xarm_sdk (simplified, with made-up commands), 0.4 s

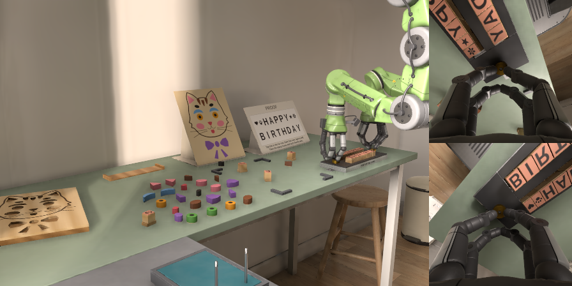R 347 -133 803, 3 -1 -100, 64 77 1, 10, tips 17 -13 144, 18 13 145, -18 5 142, -18 -5 141. L 341 136 803, 3 2 -100, -86 52 -1, 10, tips 18 12 144, 18 -14 145, -18 -5 142, -18 5 142. Base. Camera -472 1357 1170, 74 -63 -22, -65 -76 0
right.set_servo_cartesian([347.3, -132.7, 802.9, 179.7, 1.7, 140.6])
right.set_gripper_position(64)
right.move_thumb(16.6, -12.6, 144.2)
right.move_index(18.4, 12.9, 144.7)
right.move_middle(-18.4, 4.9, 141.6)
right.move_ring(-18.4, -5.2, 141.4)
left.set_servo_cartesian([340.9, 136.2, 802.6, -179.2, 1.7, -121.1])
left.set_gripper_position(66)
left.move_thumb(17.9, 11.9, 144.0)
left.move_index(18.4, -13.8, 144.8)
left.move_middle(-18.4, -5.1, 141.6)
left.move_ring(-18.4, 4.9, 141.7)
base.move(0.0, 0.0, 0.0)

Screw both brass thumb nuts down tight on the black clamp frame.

right.set_servo_cartesian([341.3, -137.9, 795.0, 180.0, 1.9, 119.4])
right.set_gripper_position(0)
right.move_thumb(18.1, 7.4, 134.2)
right.move_index(18.4, -17.8, 126.8)
right.move_middle(-18.4, -15.5, 129.2)
right.move_ring(-18.4, 15.6, 128.5)
left.set_servo_cartesian([343.7, 132.3, 793.7, -179.9, 2.1, -142.6])
left.set_gripper_position(0)
left.move_thumb(18.1, -8.1, 133.4)
left.move_index(18.4, 17.3, 126.9)
left.move_middle(-18.4, 16.2, 129.1)
left.move_ring(-18.4, -16.4, 129.2)
